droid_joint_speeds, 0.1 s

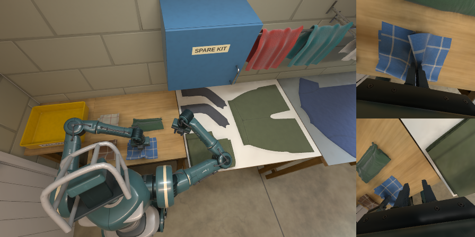R joints 59 70 -36 119 -80 109 -111, 365 -307 160, 2 17 -99, -37 -91 -16, 33. L joints 104 1 -105 104 101 -74 99, 326 -68 55, 0 1 -100, 1 -100 -1, 4. Torso joints 321. Base. Camera -44 -245 1080, 48 -6 -87, -9 -100 2

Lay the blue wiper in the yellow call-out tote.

[0.00, 0.00, 0.00, 0.00, 0.00, 0.00, 0.00, 0.70, 0.00, 0.00, 0.00, 0.00, 0.00, 0.00, 0.00, 0.94, 0.000, 0.000, 0.000, 0.00]
